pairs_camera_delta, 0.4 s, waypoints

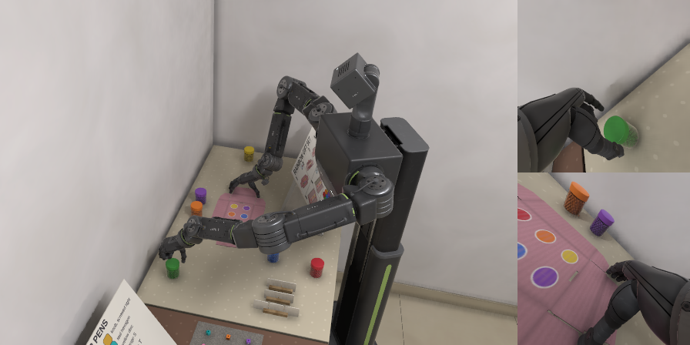R -59 90 2124, -7 80 59, -98 -17 12, 81, tips 13 -19 99, 18 97 99, 3 99 100, -10 98 97, -24 96 80. L -289 285 1705, -9 80 59, 98 19 -10, 43, tips 13 -1 105, 13 -77 105, 6 -37 62, -8 -34 55, -18 -33 50. Base. Camera 1335, 6 -81 -59

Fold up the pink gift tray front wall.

R: position x=-15 y=+37 z=-50 rotation rx=+0.3 ry=-3.3 rz=-2.3 thumb thumb_x=+0 thumb_y=-1 thumb_z=+0 index index_x=+0 index_y=+0 index_z=+0 middle middle_x=+1 middle_y=-3 middle_z=+1 ring ring_x=+0 ring_y=+0 ring_z=+0 little little_x=+0 little_y=+0 little_z=+0 | L: position x=+0 y=+0 z=+0 grip=-1 thumb thumb_x=+0 thumb_y=+0 thumb_z=+0 index index_x=+0 index_y=-1 index_z=+0 middle middle_x=+0 middle_y=+0 middle_z=+0 ring ring_x=+0 ring_y=+0 ring_z=+0 little little_x=+0 little_y=+0 little_z=+0 | base forward=+0 left=+0 turn_left=+0.0
